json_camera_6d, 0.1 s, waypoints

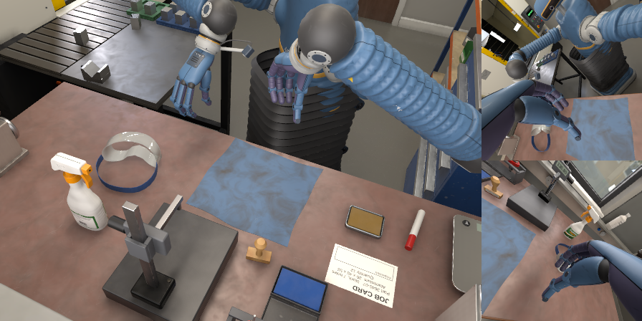R -110 -145 981, -3 67 74, -63 56 -54, 51, tips 15 8 144, 23 73 141, 6 74 142, -10 76 137. L 107 -114 772, -5 70 71, 27 69 -67, 50, tips 15 -8 144, 23 -73 142, 6 -74 142, -10 -76 137. Camera 769, 4 -69 -73
{"right": {"position": [-0.110, -0.145, 0.981], "rotation": [0.775, 0.486, -0.404, -0.631, 0.561, -0.535], "gripper": 0.051, "thumb": [0.015, 0.008, 0.144], "index": [0.023, 0.073, 0.141], "middle": [0.006, 0.074, 0.142], "ring": [-0.010, 0.076, 0.137]}, "left": {"position": [0.107, -0.114, 0.772], "rotation": [0.961, -0.165, 0.223, 0.274, 0.695, -0.665], "gripper": 0.050, "thumb": [0.015, -0.008, 0.144], "index": [0.023, -0.073, 0.142], "middle": [0.006, -0.074, 0.142], "ring": [-0.010, -0.076, 0.137]}}

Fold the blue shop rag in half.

{"right": {"position": [-0.086, -0.110, 0.970], "rotation": [0.824, 0.436, -0.362, -0.565, 0.600, -0.566], "gripper": 0.052, "thumb": [0.015, 0.007, 0.144], "index": [0.023, 0.075, 0.142], "middle": [0.006, 0.075, 0.142], "ring": [-0.010, 0.076, 0.137]}, "left": {"position": [0.122, -0.084, 0.792], "rotation": [0.999, 0.040, 0.034, -0.004, 0.713, -0.701], "gripper": 0.052, "thumb": [0.015, -0.008, 0.144], "index": [0.023, -0.075, 0.142], "middle": [0.006, -0.075, 0.142], "ring": [-0.010, -0.076, 0.137]}}
